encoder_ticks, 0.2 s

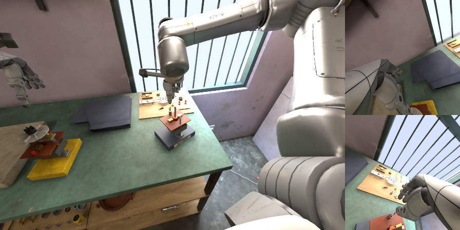R joints 117 73 -102 120 -105 81 -77, 552 -245 187, 6 -1 -100, 85 -52 6, 18, tips 16 33 134, 25 68 135, 6 68 135, -11 44 71. L joints 77 57 -44 115 66 -99 66, 658 191 276, 0 0 -100, -100 0 0, 104, tips 9 10 133, 25 -112 135, 6 -113 135, -11 -113 131. Torso joints 629. Base. Head -27 41. Camera 129 -38 497, 67 -35 -65, -46 -89 0
3375,2881,883,3415,849,2965,1167,18,16,33,134,25,68,135,6,68,135,-11,44,71,2927,2701,1548,3358,2803,919,2800,104,9,10,133,25,-112,135,6,-113,135,-11,-113,131,629,0,0,2048,1738,2510

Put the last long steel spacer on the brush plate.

3325,2866,869,3355,817,2933,1155,18,16,33,134,25,68,135,6,69,135,-11,44,71,2927,2701,1548,3358,2803,920,2800,104,9,10,133,25,-112,135,6,-113,135,-11,-113,131,629,0,0,2048,1738,2509
